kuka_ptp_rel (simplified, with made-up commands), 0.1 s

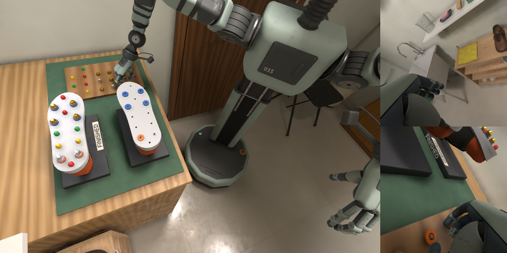R joints 136 56 -70 105 -56 12 -53, 235 -587 51, 0 0 -100, 94 -33 0, 19, tips 14 17 91, 14 61 92, 6 37 62, -8 34 55. L joints 150 21 49 97 55 -18 -17, 546 135 379, 0 0 -100, -100 0 0, 81, tips 13 10 103, 18 -89 104, 3 -89 105, -11 -90 102. Torso joints 811. Base. Camera 750 -158 737, -53 -8 -84, -38 91 15

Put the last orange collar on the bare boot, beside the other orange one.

R: PTP_REL {A1 -0.22, A2 0.42, A3 0.53, A4 -0.32, A5 0.34, A6 0.11, A7 -0.06}
